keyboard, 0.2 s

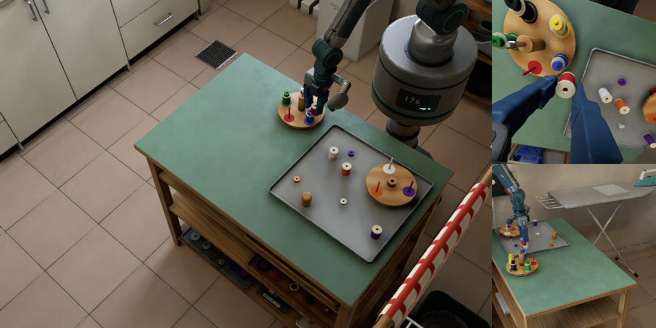R 193 1380 1201, -5 100 -7, 73 -1 -68, 29. Base. Camera 2331, -3 81 58, 100 4 0

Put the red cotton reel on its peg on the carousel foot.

> a36 r10 w19 x10
